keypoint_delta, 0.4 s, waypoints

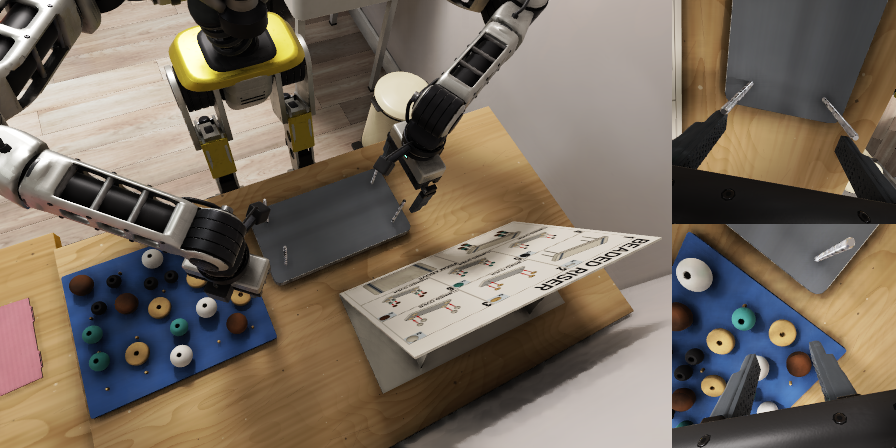R -96 656 169, 0 100 0, 96 0 -27, 51. L 199 659 385, 0 100 0, -41 0 91, 110. Base. Camera 740, 10 91 40, 99 -11 0

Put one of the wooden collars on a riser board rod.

R500500500 L508494504500499499500500499 B500500500
